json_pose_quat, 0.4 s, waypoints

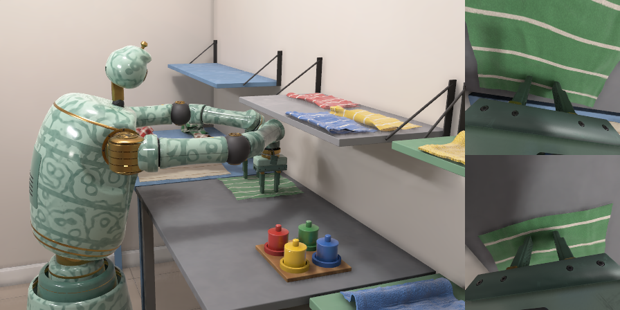R 665 -79 799, 0 1 -100, -100 10 1, 42. L 679 97 800, 0 -1 -100, -100 9 0, 42. Base. Camera -147 -1678 1408, 37 89 -26, 92 -38 1
{"right": {"position": [0.665, -0.079, 0.799], "rotation": [0.003, -0.671, 0.741, 0.006], "gripper": 0.042}, "left": {"position": [0.679, 0.097, 0.800], "rotation": [0.004, 0.674, -0.738, 0.004], "gripper": 0.042}, "base": [0.000, 0.000, 0.000]}

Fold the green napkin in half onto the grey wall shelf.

{"right": {"position": [0.666, -0.079, 0.794]}, "left": {"position": [0.680, 0.097, 0.794]}}
